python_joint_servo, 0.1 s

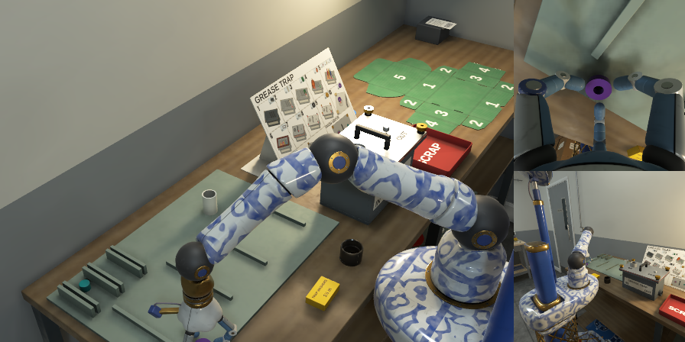R joints -31 59 29 73 -30 56 144, 449 425 19, 0 1 -100, 18 -98 -1, 46, tips 0 -31 132, 27 15 132, -27 16 133. Torso joints 578. Base. Camera -135 978 1057, 50 -64 -59, -79 -61 -1
arm.servo_j([-0.541, 1.024, 0.507, 1.271, -0.521, 0.971, 2.522])
arm.gripper.move(0.046)
arm.move_thumb(0.000, -0.031, 0.132)
arm.move_index(0.027, 0.015, 0.132)
arm.move_middle(-0.027, 0.016, 0.133)
torso.move(0.578)
base.move(0.000, 0.000, 0.000)

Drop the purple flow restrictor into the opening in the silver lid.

arm.servo_j([-0.543, 1.031, 0.504, 1.271, -0.522, 0.963, 2.522])
arm.move_thumb(0.000, -0.031, 0.133)
arm.move_index(0.027, 0.015, 0.133)
arm.move_middle(-0.026, 0.016, 0.133)
